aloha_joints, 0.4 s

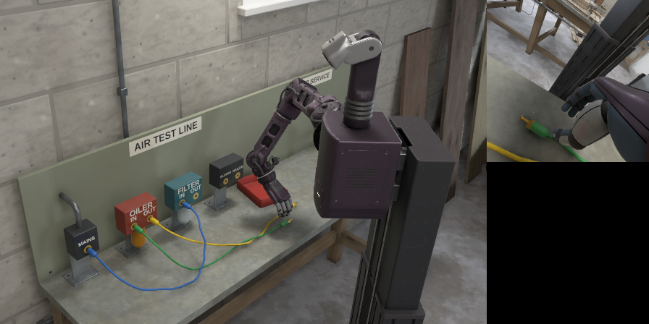R joints 63 83 -124 93 -66 60 43, 150 -411 76, -12 -10 -99, -65 76 0, 26, tips 13 21 104, 18 60 105, 3 60 105, -10 60 102, -23 61 92. Torso joints 809. Base. Camera 347 1103 1096, -3 -87 -48, -100 2 3
[1.104, 1.456, -2.162, 1.621, -1.148, 1.048, 0.750, 0.33, 0.013, 0.021, 0.104, 0.018, 0.060, 0.105, 0.003, 0.060, 0.105, -0.010, 0.060, 0.102, -0.023, 0.061, 0.092, 0.809, 0.000, 0.000, 0.000]

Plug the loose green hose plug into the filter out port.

[0.931, 1.308, -2.177, 1.406, -0.972, 0.922, 0.569, 0.32, 0.013, 0.020, 0.104, 0.018, 0.059, 0.106, 0.003, 0.058, 0.105, -0.010, 0.060, 0.102, -0.023, 0.061, 0.092, 0.809, 0.000, 0.000, 0.000]
